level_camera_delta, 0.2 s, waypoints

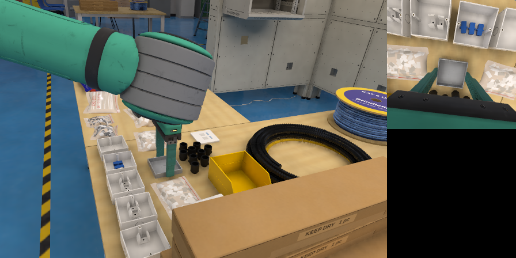R -54 514 720, 0 100 0, -40 0 92, 85. Camera 529, 3 47 88, 100 -7 0

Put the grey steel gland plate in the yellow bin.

R500488500500500500487
